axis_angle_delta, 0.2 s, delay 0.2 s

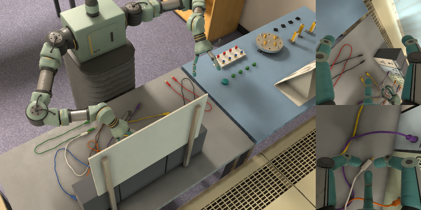R 540 -103 888, 41 40 -82, 90 -33 29, 28, tips 0 -25 132, 18 10 131, -18 10 131. L 509 381 1099, 73 -9 -67, 67 -6 74, 142, tips 0 82 147, 71 -41 147, -71 -41 147. Base. Camera 1300 -538 2317, -49 37 -79, 57 82 3

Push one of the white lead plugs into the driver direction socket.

right position: 0.0 0.0 0.0; rotation: -0.57 -0.76 0.30 0.1; gripper: 2.1; thumb: 0.0 0.4 0.0; index: -0.2 -0.1 0.0; middle: 0.2 -0.1 0.0
left position: 0.0 0.0 0.0
base: 0.0 0.0 0.0
